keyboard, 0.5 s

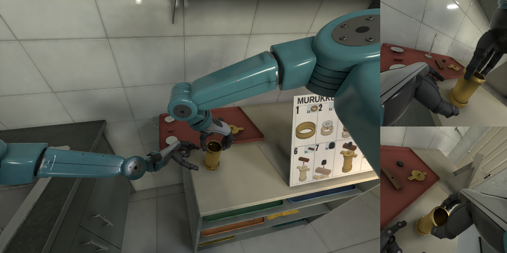R 83 355 315, 0 100 0, 98 0 19, 49, tips 15 14 124, 24 78 125, 7 78 125. L 21 418 320, 90 42 -8, -9 1 -100, 50, tips 15 -2 125, 15 -91 125, 6 -44 74. Base. Head -10 40. Camera 457, 0 64 77, 100 0 0

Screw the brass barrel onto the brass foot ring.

R> r1 e18 x15 L> x1
